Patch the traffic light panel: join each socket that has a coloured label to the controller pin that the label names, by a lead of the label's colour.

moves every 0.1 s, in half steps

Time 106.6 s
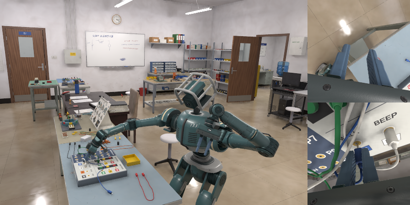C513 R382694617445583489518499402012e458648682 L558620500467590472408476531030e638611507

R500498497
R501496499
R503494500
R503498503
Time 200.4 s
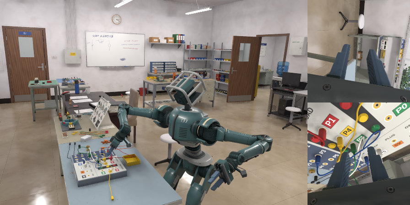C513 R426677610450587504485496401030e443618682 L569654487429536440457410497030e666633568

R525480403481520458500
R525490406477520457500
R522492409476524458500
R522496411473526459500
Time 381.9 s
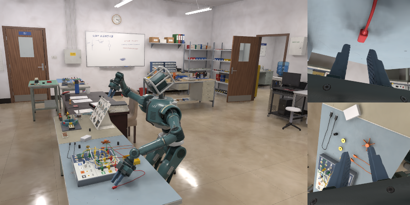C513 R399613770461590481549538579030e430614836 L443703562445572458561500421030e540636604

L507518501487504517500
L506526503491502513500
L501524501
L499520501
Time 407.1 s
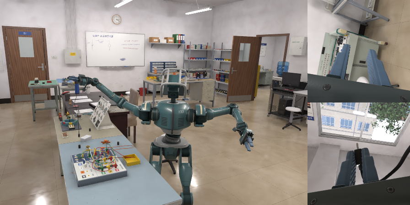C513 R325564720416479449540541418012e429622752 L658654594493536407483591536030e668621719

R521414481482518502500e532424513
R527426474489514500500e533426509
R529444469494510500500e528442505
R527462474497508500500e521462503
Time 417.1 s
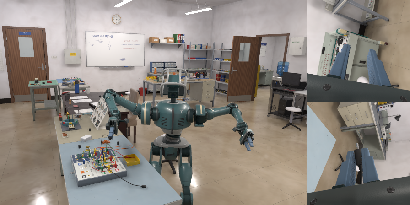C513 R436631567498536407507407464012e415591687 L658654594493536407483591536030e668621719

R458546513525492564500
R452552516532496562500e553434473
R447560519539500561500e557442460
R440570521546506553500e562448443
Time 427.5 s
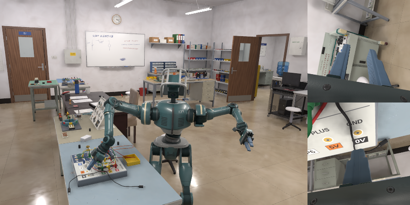C513 R399687579444577471543498410000e424599654 L658654594493536407483591536030e668621719

R506430503475512471500
R504450501465516462500
R501464501459516459500
R503468500457514461500
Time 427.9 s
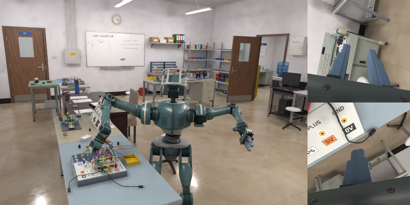C513 R400675580460581458529467410000e415599671 L658654594493536407483591536030e668621718

R503468500456512462500e454562591
R501468501455510463500
R500470503455508466500
R501470501458508469500
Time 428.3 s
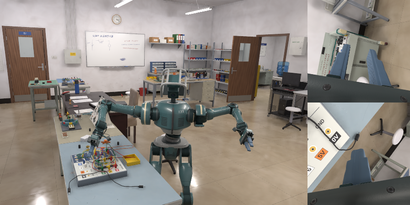C513 R400668580478572434508434425000e406616690 L658654594493536407483591536030e668621718

R503472500464506474500
R503476500471504481500
R501482499480502487500
R500484500487502491500
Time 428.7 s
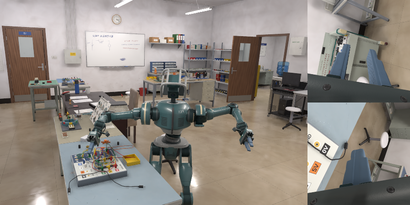C513 R401663580486559420495419441000e406640698 L658654594493536407483591536030e668621718

R500490500491502495500
hold
R500500500500500500500
hold
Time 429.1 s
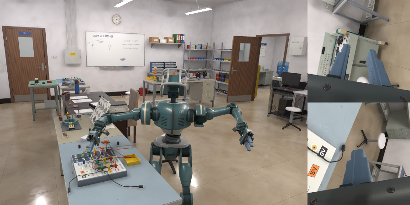C513 R401662580487556418492417444000e406643699 L658654594493536407483591536030e668621719

hold
R499502501
R497504500501502496500
R496508502503504491500
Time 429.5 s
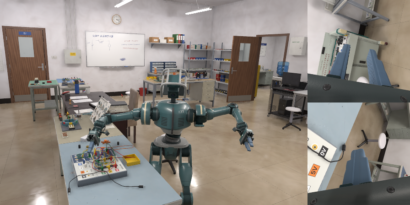C513 R401662580487557419491418444000e406643699 L658654594493536407483591536030e668621719

R496510502502504489500e503514494
R496516502504506487500e504522493
R494520500505506483500e504520490
R499522499505508477500e504518487
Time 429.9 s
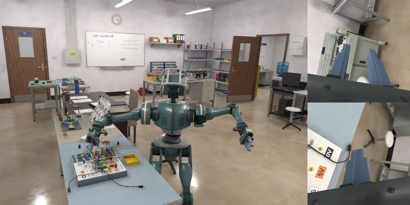C513 R400665580490560421481421442000e407646698 L658654594493536407483591536030e668621718

R503524497508508474500e505522486
R508526494509506470500e506524479
R517528491509504467500e509530476
R526526486509502467500e510528468
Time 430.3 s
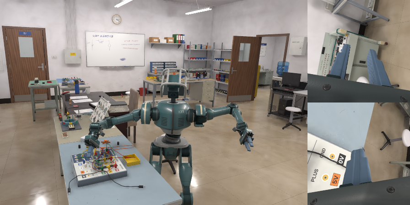C513 R401671579500566425462431439000e408652693 L658654594493536407483591536030e668621719

R537522480510500466500e510524463
R549516477511498464500
R558512472513494463500
R567502469513490463500e515514446
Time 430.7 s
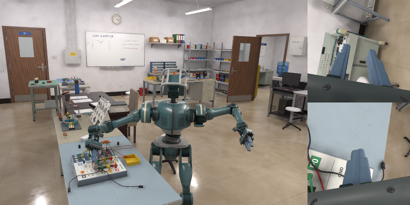C513 R411674575519570431446448433000e411657684 L658654594493536407483591536030e668621719

R577492467511488464500e516510441
R582482467512484467500e516502439
R588472467512480467500e517494434
R591460470512478470500e520486431
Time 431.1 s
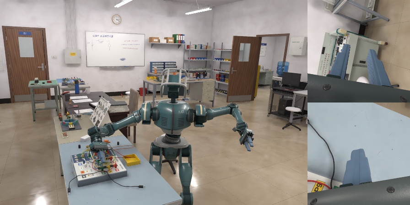C513 R429671567544568441444470423000e415657670 L658654594493536407483591536030e668621719

R591450473512478476500e522480433
R590442477512476478500e522470433
R587436483512474481500e523464437
R580430490511474485500e523458440
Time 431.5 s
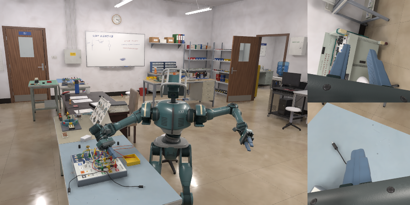C513 R448659563564564457455486412000e420651656 L658654594493536407483591536030e668621719

R575428496510476490500e523456445
R569428499507476493500e524454451
R562428503507478495500e524452457
R555430508507480498500e523448461
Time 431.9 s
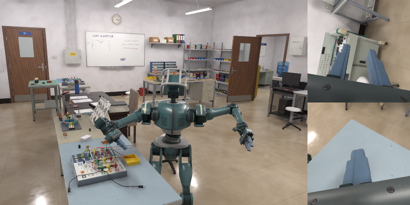C513 R463644562574562473471494405000e425641645 L658654594493536407483591536030e668621719

R548432510507482498500e521448468
R541440511506484500500e519452474
R534446513504486501500e518458478
R527452512503488503500e516458485
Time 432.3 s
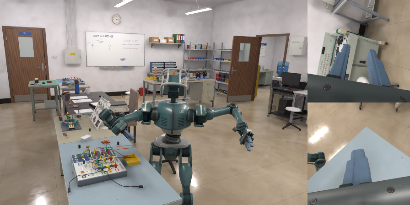C513 R473630565576563485482498402000e429631639 L658654594493536407483591536030e668621718

R522460512503490503500e514466488
R516468509501492501500e511474491
R513478507501494501500e508480494
R507484504
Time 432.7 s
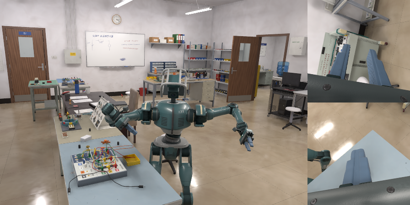C513 R476623567576564491489500401000e432624637 L658654594493536407483591536030e668620718

hold
hold
R500504500500500500530
R503522500
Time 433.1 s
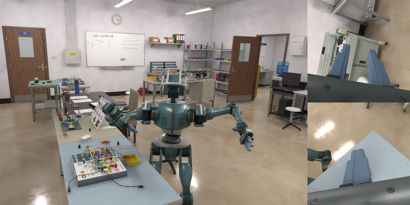C513 R477622567576564491489500401000e432624637 L658654594493536407483591536030e668620718

R503544500
R503576500501500499500
R504602498
R507616498500500497500
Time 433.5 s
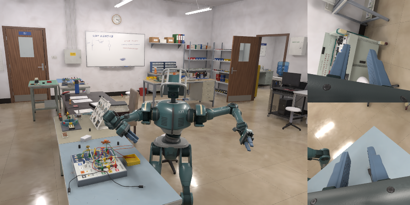C513 R478638567576564492489500401030e429633640 L658654594493536407483591536030e668620718

R507616498500500497500
R506618500
R506618500
R508618500
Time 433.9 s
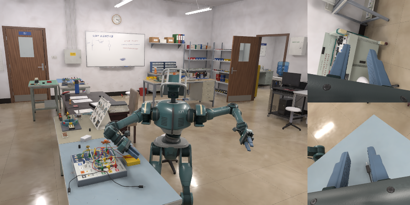C513 R479663567577563492489500401030e427645644 L658654594493536407483591536030e668620718

R510618498
R513618498
R513616498500500503500
R514604499
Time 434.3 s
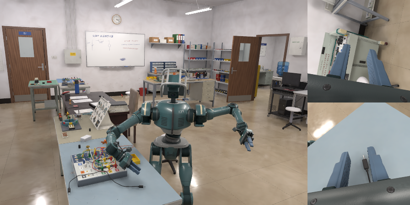C513 R482688567577564492489501401030e429655645 L658654594493536407483591537030e668620718

R515588498
R513564498
R510542498
R504520498
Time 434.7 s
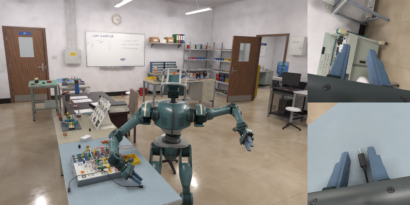C513 R484703567576564492490500401030e433661645 L658654594493536407483591536030e668620718

hold
hold
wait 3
R499498501
hold
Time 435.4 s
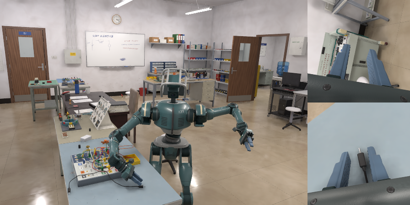C513 R484704567576564492489500401030e433661645 L658654594493536407483591536030e668620718

hold
hold
R501512499500492500500
R500524497500486500500
R501526496500488500500
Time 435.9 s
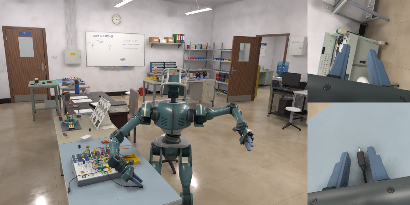C513 R484706566577564496495500400030e436661643 L658654594493536407483591536030e668620719

R501522499499496501500
R500518500
R499514501
hold
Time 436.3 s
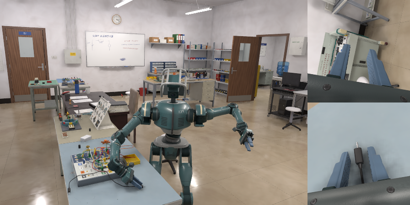C513 R484710566576564497496500400030e438662642 L658654594493536407483591536030e668620718

R500504500
hold
hold
R500504500500500500470
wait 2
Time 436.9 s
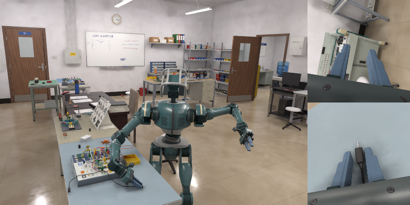C513 R484710567577564498497500400017e438662642 L658654594493536407483592536030e668620718

hold
hold
hold
R500492497
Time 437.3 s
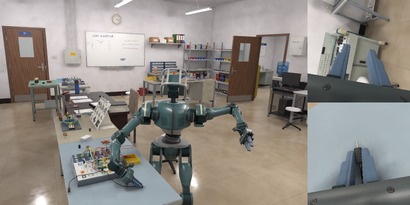C513 R484710566577564498497500400012e438662642 L658654594493536407483591536030e668620718

R500474497
R496446496499500501500
R486418492497500506500
R474404487495500509500
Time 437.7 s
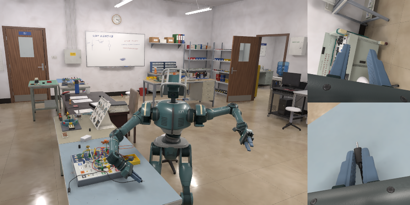C513 R482696565575566496496498400012e435658642 L658654594493536407483591536030e668620718

R464402480492500512500
R457406476489500515500
R452406472487500517500
R451410471487502520500
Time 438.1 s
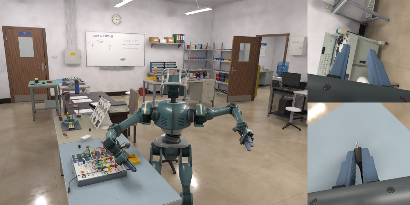C513 R473676559567574490497489401012e432647640 L658654594493536407483591536030e668620718

R449410469485504522500
R452410472482506522500
R455408475481506523500
R459404476480506525500
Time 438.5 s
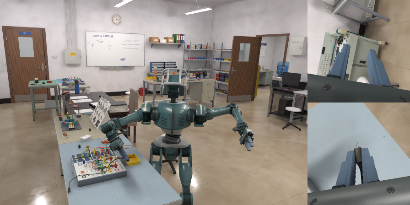C513 R463656553553582477496476403012e431635638 L658654594493536407483591536030e668620718

R464402477478508526500
R467400480477510525500
R471400484477512525500
R477398487475514524500
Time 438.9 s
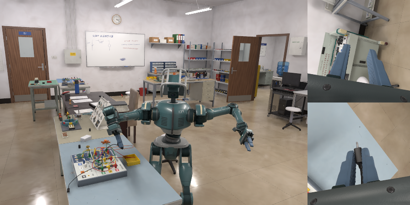C513 R456635549535585460494459409012e431623638 L658654594493536407483591536030e668620718

R483396489474514525500
R487396491474514525500
R491396492473516524500
R493396493472518521500
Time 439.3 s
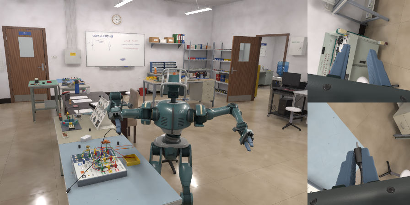C513 R453612547514579440494440420012e431613640 L658654594493536407483591536030e668620718

R493396496472518521500
R493396496474516519500
R493396496472516518500
R493394496474518517500
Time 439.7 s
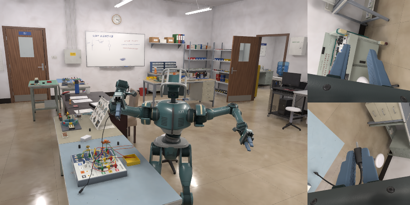C513 R452590547496566425494425434012e434604641 L658654594493536407483591536030e668620718

R493394496474518517500
R493392493475518515500
R493394493478516512500
R493400496481514509500
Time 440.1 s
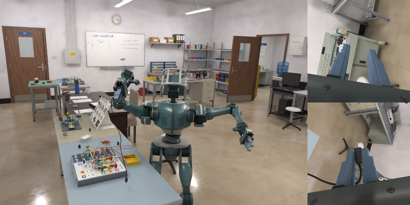C513 R450567545480551416494414449012e441593640 L658654594493536407483591536030e668620718

R494410497482510508500
R494426497486508506500
R496440496490506505500
R497458497494504503500
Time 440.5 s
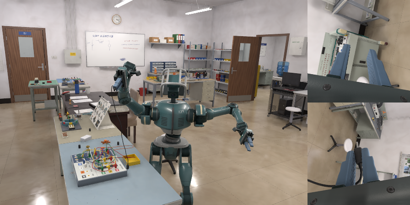C513 R449552545474543413495410457012e449585641 L658654594493536407483591536030e668621719

R499472499496504502500
R499486499
R500494500499500501500
hold
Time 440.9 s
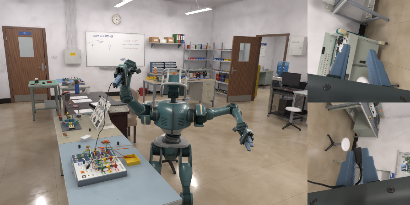C513 R449549545472541413495409458012e453582641 L658654594493536407483591536030e668620718

hold
hold
hold
hold
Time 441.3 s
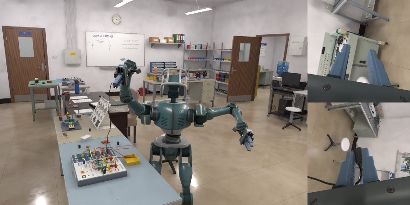C513 R449549545472541413496409458012e452583641 L658654594493536407483591536030e668620718

R500502500
hold
hold
hold
